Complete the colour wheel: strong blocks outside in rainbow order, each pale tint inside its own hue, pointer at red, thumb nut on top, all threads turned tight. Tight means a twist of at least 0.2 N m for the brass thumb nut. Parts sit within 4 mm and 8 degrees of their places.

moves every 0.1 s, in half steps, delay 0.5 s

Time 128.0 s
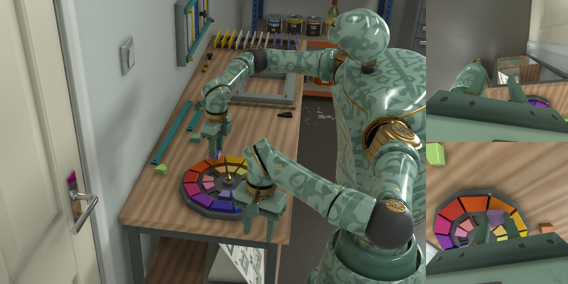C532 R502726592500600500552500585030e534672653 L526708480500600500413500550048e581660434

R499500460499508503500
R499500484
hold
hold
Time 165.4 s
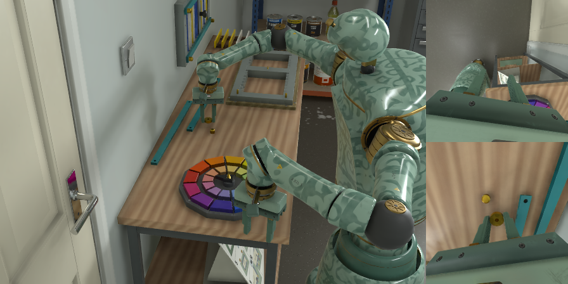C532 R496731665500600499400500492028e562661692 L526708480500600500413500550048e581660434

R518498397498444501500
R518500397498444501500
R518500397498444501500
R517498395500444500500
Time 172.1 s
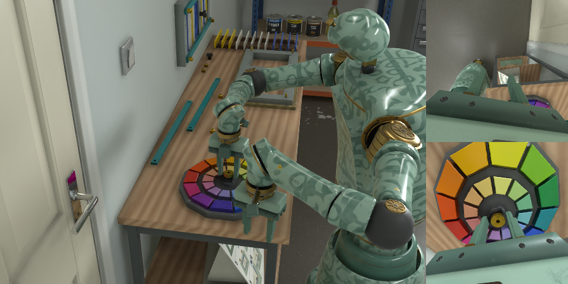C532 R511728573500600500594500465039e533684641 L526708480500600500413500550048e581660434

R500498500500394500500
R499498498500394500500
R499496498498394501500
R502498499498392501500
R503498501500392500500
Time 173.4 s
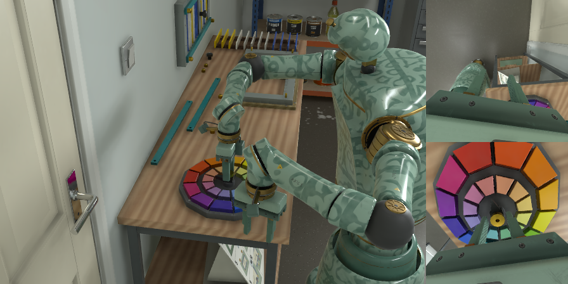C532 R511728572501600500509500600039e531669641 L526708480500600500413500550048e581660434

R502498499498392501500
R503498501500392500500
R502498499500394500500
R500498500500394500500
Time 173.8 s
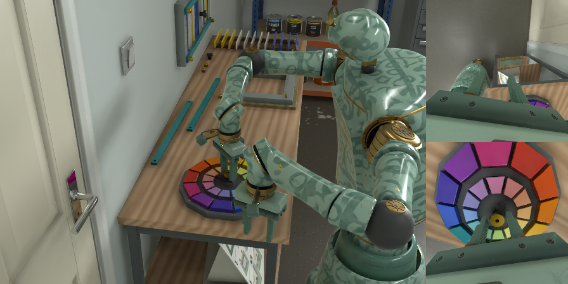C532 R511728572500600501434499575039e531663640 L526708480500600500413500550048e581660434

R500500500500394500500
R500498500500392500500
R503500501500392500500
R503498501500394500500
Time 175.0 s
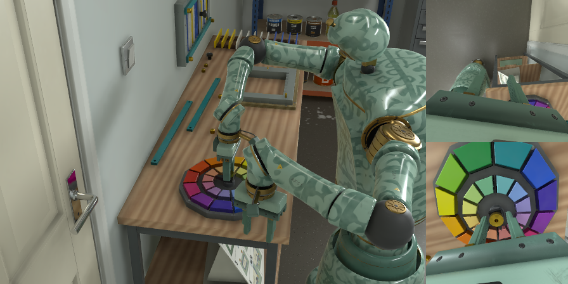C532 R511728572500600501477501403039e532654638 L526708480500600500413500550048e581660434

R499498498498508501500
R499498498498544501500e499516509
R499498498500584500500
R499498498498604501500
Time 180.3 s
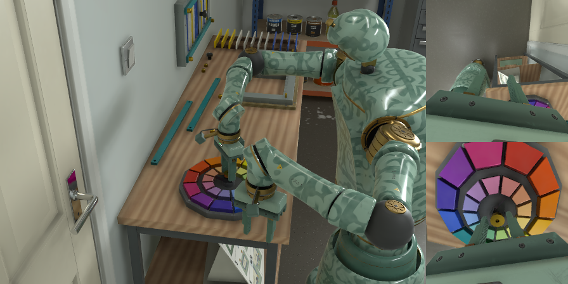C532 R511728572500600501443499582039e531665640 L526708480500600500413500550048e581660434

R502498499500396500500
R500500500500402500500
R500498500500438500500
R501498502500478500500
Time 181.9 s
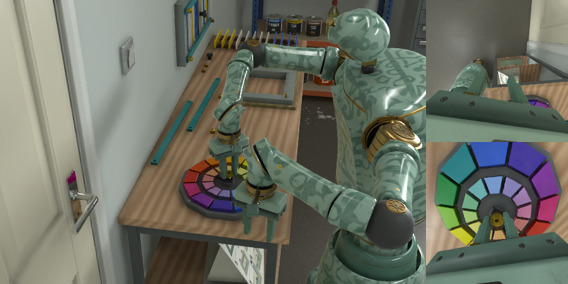C532 R511728573501600501406501465027e531658639 L526708480500600500413500550048e581660434

R500500500500606500500
R500500500500606500500
R500500500502606499500e500526500
R500500500502606499500
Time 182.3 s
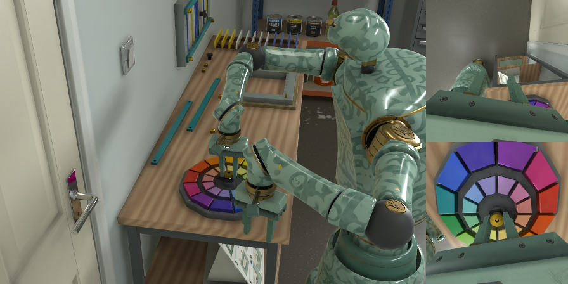C532 R511729573501600500409500542027e531662640 L526708480500600500413500550048e581660434

R500500500500608500500
R500500500502606499500
R500500500502606499500
R500500500500606500500
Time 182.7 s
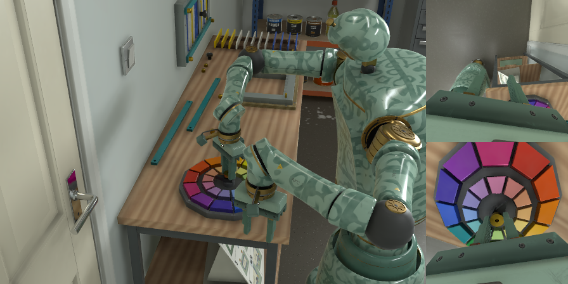C532 R511729573500600500466500594027e531666641 L526708480500600500413500550048e581660434

R500500500499606498500
R499500498499606498500
R499500498499606498500
R499500498499606498500
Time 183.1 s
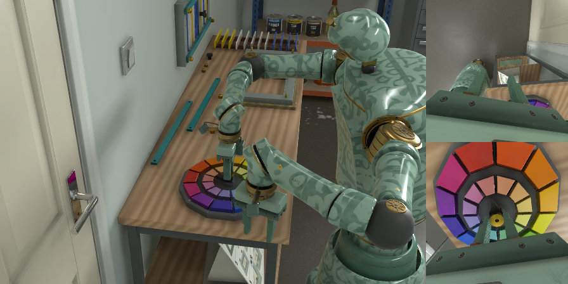C532 R511729573500600500544500590027e531672642 L526708480500600500413500550048e581660434

R500500500499606498500
R500500500499606498500
R498500501499606498500
R498500501499600498513
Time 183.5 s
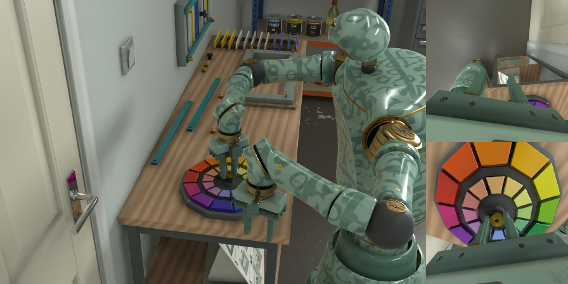C532 R511729573500600500595500531027e532677641 L526708480500600500413500550048e581660434

R497500499499564498500
hold
hold
hold
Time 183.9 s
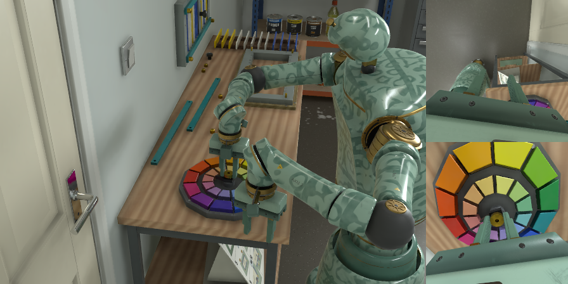C532 R511729572500600501589501454027e533683640 L526708480500600500413500550048e581660434

hold
R503498501498456501500e499496504
R503496501498412501500
R501496502498396501500
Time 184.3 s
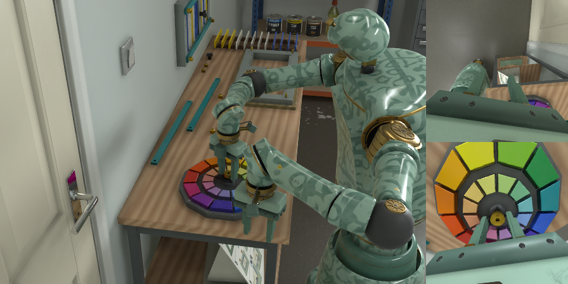C532 R511729572500600501573500431040e533685640 L526708480500600500413500550048e581660434

R500498500500396500500
R502498499501396502500
R502498499499396503500
R500498500498396501500
R500500500500396500500
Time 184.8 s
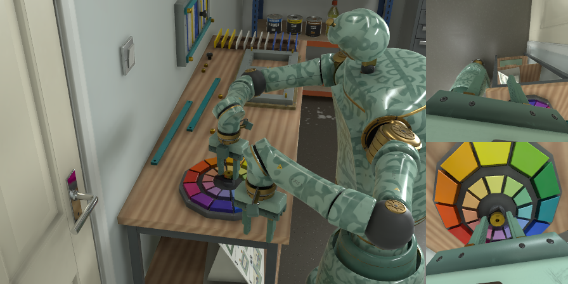C532 R511728572500600500594500467040e533681641 L526708480500600500413500550048e581660434

R502498499500396500500
R502498499500396500500
R501498502499396503500
R501498502499396503500e499484503
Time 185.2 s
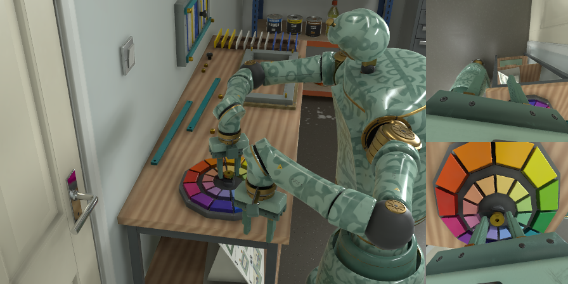C532 R511728572500600500590500543040e532675642 L526708480500600500413500550048e581660434

R502498499500396500500
R502500499500396500500
R500498500499398503500
R503498501501398502500
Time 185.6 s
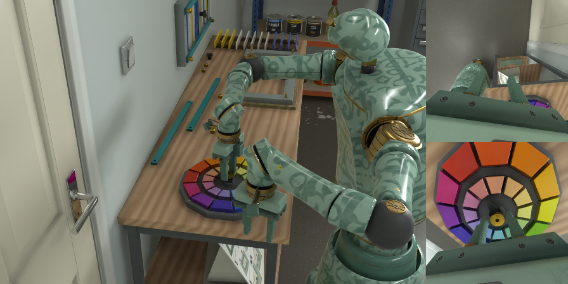C532 R511728572501600500533500594040e531669642 L526708480500600500413500550048e581660434

R500498500500396500500
R500500500500396500500
R502500499498396501500
R502498499500396500500
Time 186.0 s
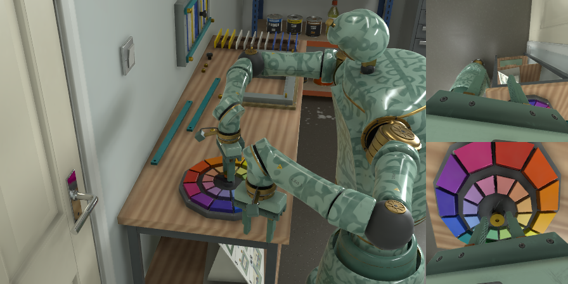C532 R511729572500600500457500590040e531665641 L526708480500600500413500550048e581660434

R500498500500396500500
R502500499500402500500
R502498499498438501500
hold
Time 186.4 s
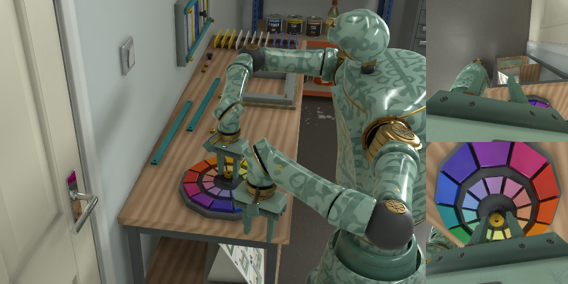C532 R511729573500600500406500534040e531661640 L526708480500600500413500550048e581660434

R501498502500498500500
R501498502500500500476
hold
hold
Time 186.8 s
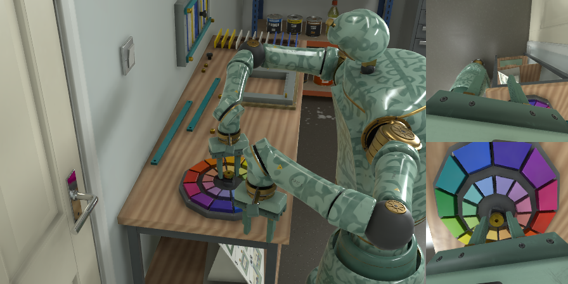C532 R511729572501600500407501463040e531658639 L526708480500600500413500550048e581660434

hold
R500500500501508502500
R500500500500544500500
R500500500500582500500
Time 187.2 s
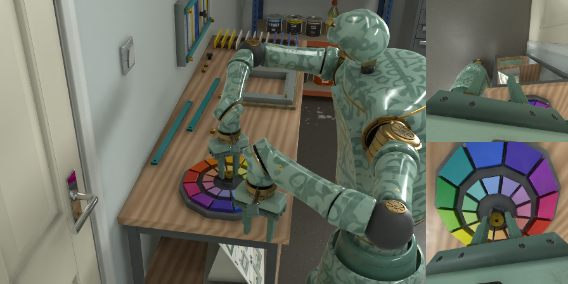C532 R511728573501600500409501459027e531657640 L526708480500600500413500550048e581660434

R500500500500600500500e499522504
R500500500500604500500
R500500500500604500500
R500500500499604498500
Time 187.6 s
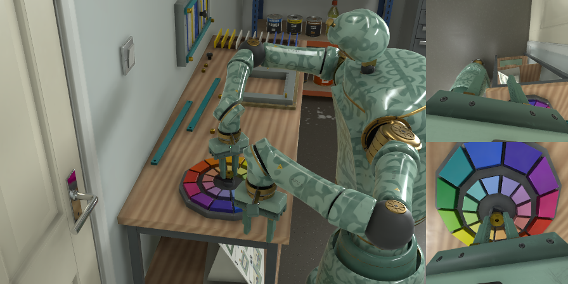C532 R511728573501600500404501472027e531658640 L526708480500600500413500550048e581660434

R500500500499604498500
R500500500499604498500
R500500500499604498500
R500500500499604498500
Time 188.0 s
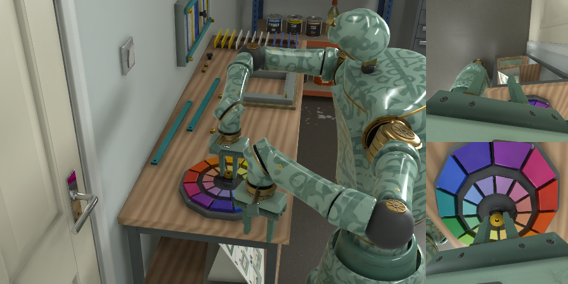C532 R511728573500600500411500546027e531662641 L526708480500600500413500550048e581660434

R500500500499604498500
R500500500499604498500
R500500500499606498500
R500500500497606499500
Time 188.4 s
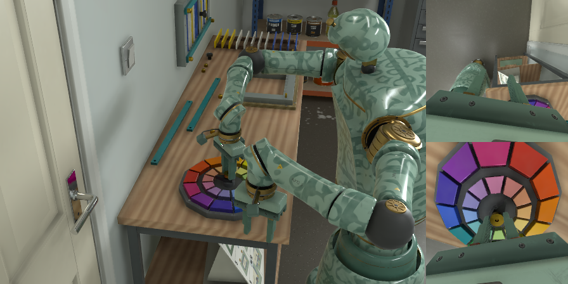C532 R511729573499600500470500595027e531666641 L526708480500600500413500550048e581660434

R500500500497604499500
R500500500497604499500
R500500500497604499500e504536501
R500500500499604498500
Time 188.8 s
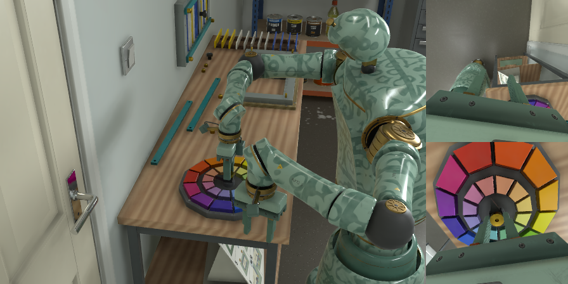C532 R511729573500600501546499589027e531671641 L526708480500600500413500550048e581660434

R500500500499604498500
R500500500500604500500
R498500501499604498500
R498500501499596498512
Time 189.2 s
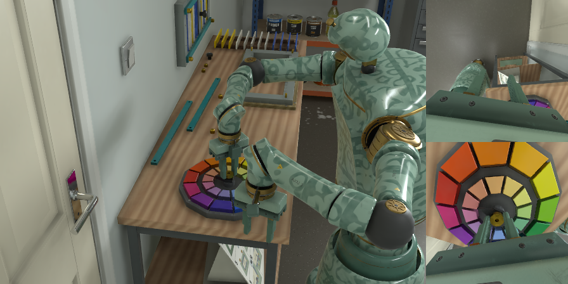C532 R511729573500600500595500530027e532677641 L526708480500600500413500550048e581660434

R498500501499560498500
R500500500499522498500
hold
hold
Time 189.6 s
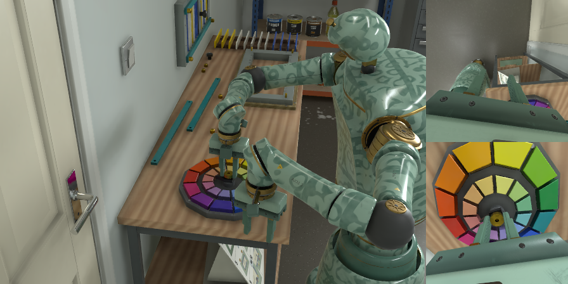C532 R511729572500600500589500454027e533683641 L526708480500600500413500550048e581660434

hold
R503500501
hold
hold
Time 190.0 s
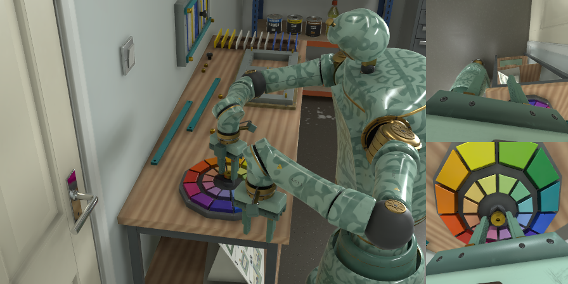C532 R511729573500600500573500432039e533685640 L526708480500600500413500550048e581660434

R500500500500456500500
R499500498501412502500
R499498498501396502500
R502498499500396500500
R503498501500396500500
R501498502500396500500
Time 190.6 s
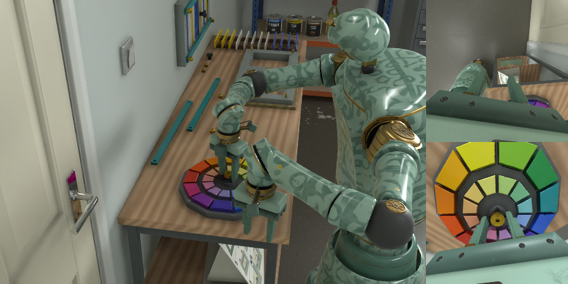C532 R511729573501600500576500435039e533684640 L526708480500600500413500550048e581660434

R500498500500396500500
R500500500498396501500
R502500499498396501500e499484503
R502498499500396500500
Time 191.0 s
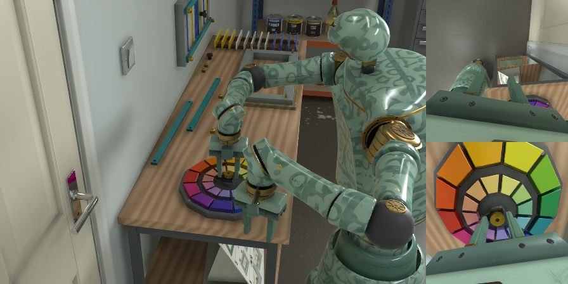C532 R511729572500600501600500507039e532677641 L526708480500600500413500550048e581660434

R502498499501396502500
R500498500499396503500
R501498502500396500500
R503498501500396500500
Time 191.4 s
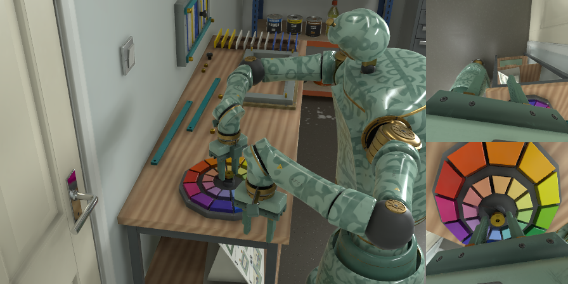C532 R511729572500600500566500575039e532672641 L526708480500600500413500550048e581660434

R502498499500396500500
R502498499500396500500
R500498500500396500500
R500500500500396500500
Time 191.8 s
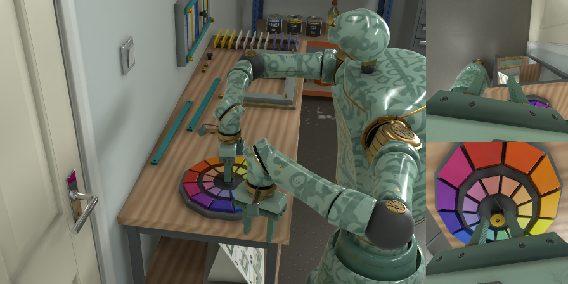C532 R511729572500600500493500600039e531667641 L526708480500600500413500550048e581660434

R500500500498396501500
R502498499498396501500
R502498499500396500500e501488496
R502498499500402500500
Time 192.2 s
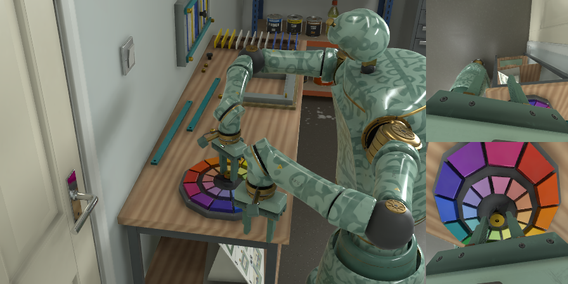C532 R511729573500600501425500566039e531662640 L526708480500600500413500550048e581660434

R500498500500438500500
hold
hold
R503500501500500500476
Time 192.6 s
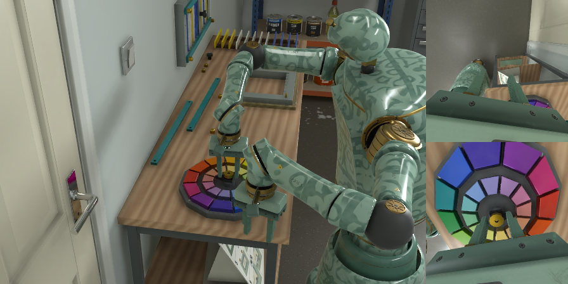C532 R511729572500600500400500493039e531659639 L526708480500600500413500550048e581660434

hold
hold
hold
R500500500501508502500
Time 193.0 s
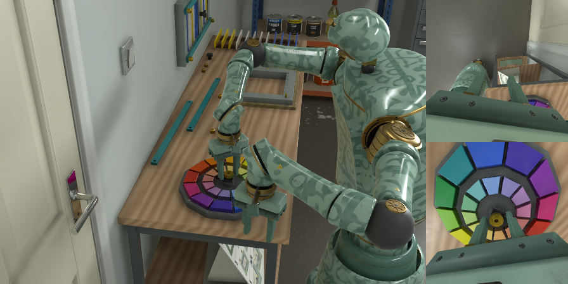C532 R511729572500600500410501457039e531658639 L526708480500600500413500550048e581660434

R500500500501540502500
R500500500500574500500
R500500500500590500500
R500500500500594500500
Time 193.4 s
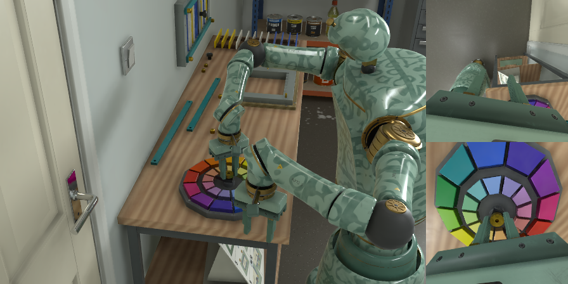C532 R511729572501600501410501457028e531658639 L526708480500600500413500550048e581660434

R500500500500594500500
R500500500500594500500
R500500500500594500500
R500500500500594500500
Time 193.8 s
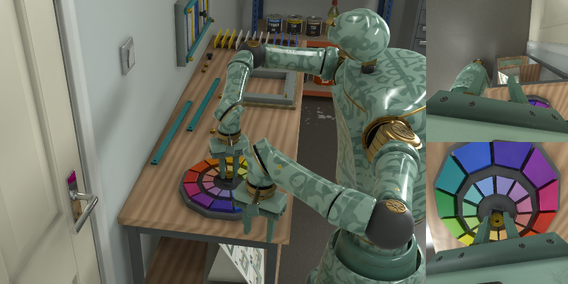C532 R511729572501600501400501493028e531660640 L526708480500600500413500550048e581660434

R500500500500594500500
R500500500500594500500
R500500500500590500500e501526502
R502500499500588500500
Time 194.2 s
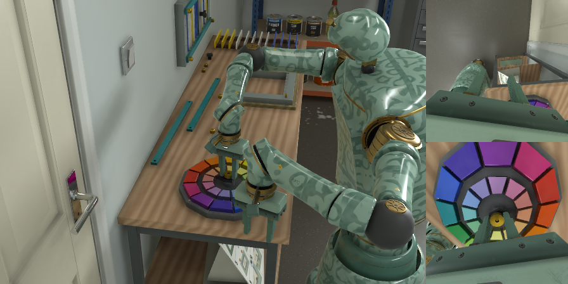C532 R511729572500600500420500560028e531663640 L526708480500600500413500550048e581660434

R502500499500582500500
R502500499499576498500
R502500499499572498500
R502500499499568498500
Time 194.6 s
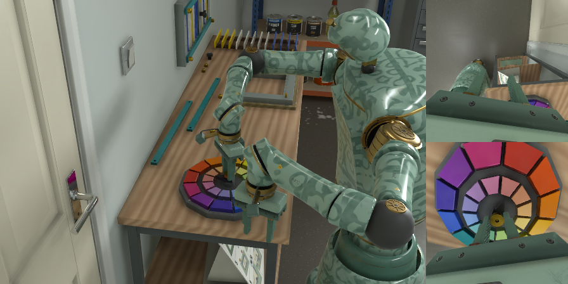C532 R511729573500600500478500598028e531667641 L526708480500600500413500550048e581660434

R501500497500558500500
R499500498500548500500
R499500498500534500500
R501500497500520500500
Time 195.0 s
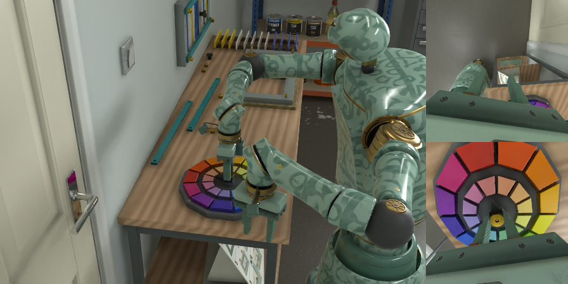C532 R511729573500600500536500593028e531671641 L526708480500600500413500550048e581660434

hold
hold
R501500497498510501500
R501500497498522501500
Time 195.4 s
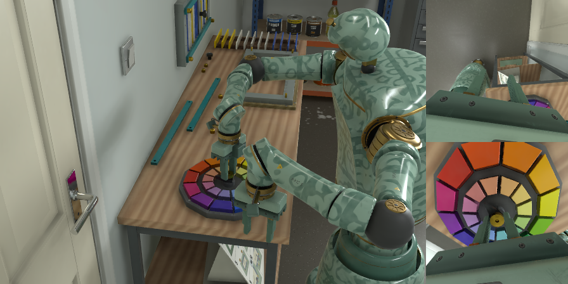C532 R511729573500600501568499574028e532673641 L526708480500600500413500550048e581660434

R499500498499542498500
R499500498499562498500
R499500498500570500500
R499500498500572500500
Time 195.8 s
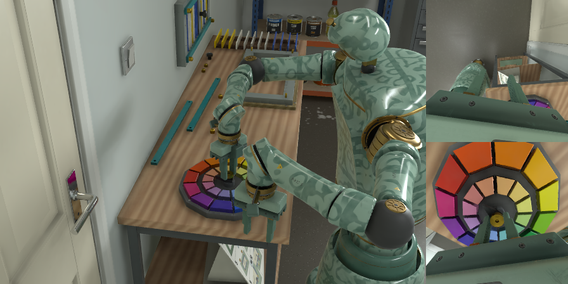C532 R511729573500600501572499569027e532673641 L526708480500600500413500550048e581660434

R499500498500564500500
R499500498498552501500
R500500500498536501500
R498500501499524498500
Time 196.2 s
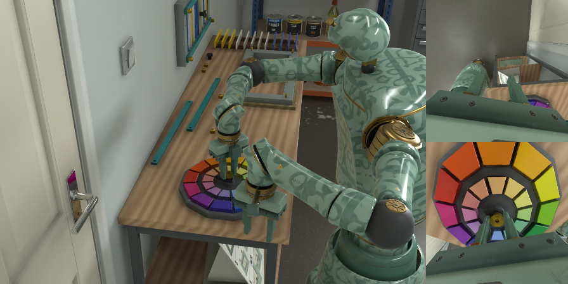C532 R511729573501600501591499542027e532676641 L526708480500600500413500550048e581660434

hold
R500500500500508500500
hold
hold
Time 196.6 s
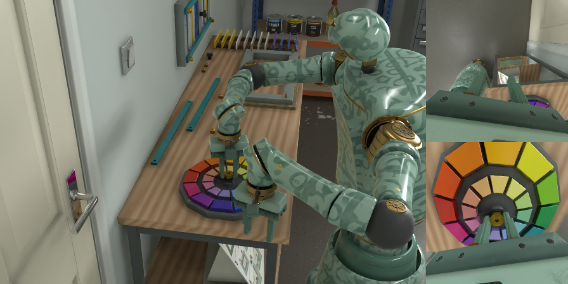C532 R511729572500600500600500506028e532679641 L526708480500600500413500550048e581660434

R500500500500504500511
hold
R500498500
hold
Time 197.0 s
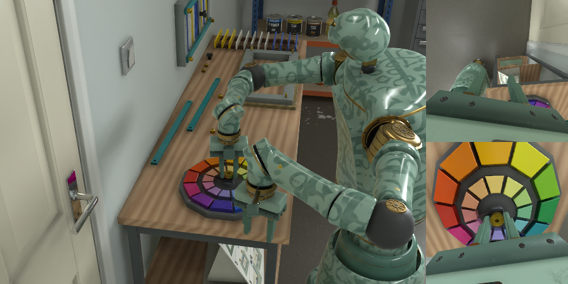C532 R511729572501600500600499500028e532679641 L526708480500600500413500550048e581660434

R500498500501494502500
R500500500501456502500
R500498500501414502500
R500498500501396502500
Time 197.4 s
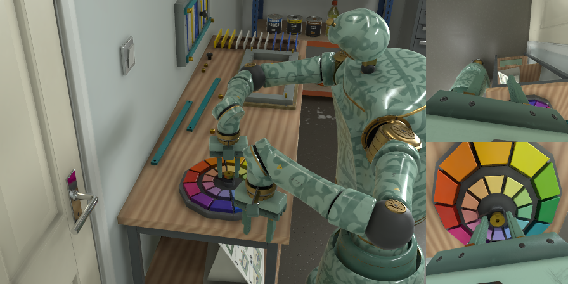C532 R511729572501600500600499499039e532679641 L526708480500600500413500550048e581660434

R500498500500394500500
R500498500500392500500
R500498500500400500500
R502498499500438500500
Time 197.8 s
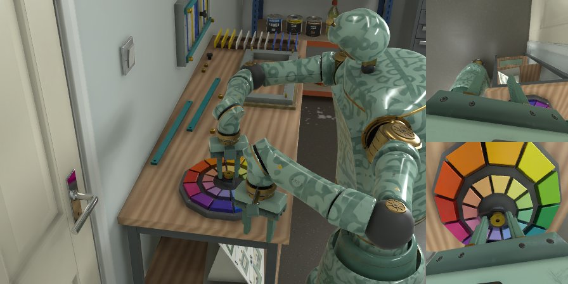C532 R511729572500600501595500531039e532676641 L526708480500600500413500550048e581660434

R502500499500478500500
hold
R501498502500500500476
hold
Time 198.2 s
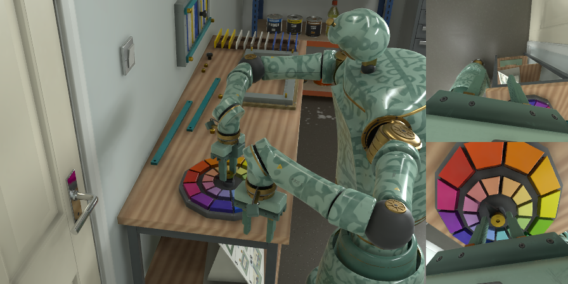C532 R511729572500600501545499589039e531670641 L526708480500600500413500550048e581660434

R499498498
hold
R499498498499502503500
R499498498499516503500
